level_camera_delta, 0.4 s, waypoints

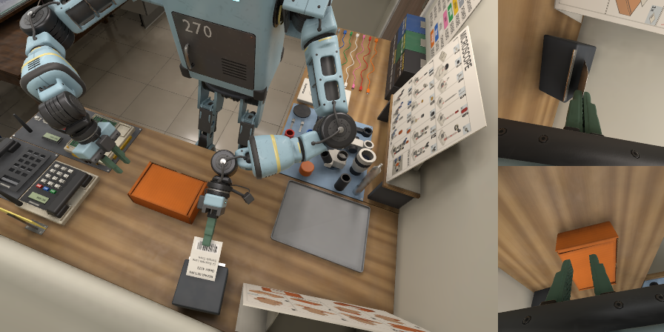R -332 676 414, 38 92 -14, 35 0 94, 26. L -64 693 199, -18 42 -89, -7 -91 -42, 0. Base. Camera 1612, 6 85 53, 100 -7 0

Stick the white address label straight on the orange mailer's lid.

R500502500500500500500 L415477628501511500501 B500500500
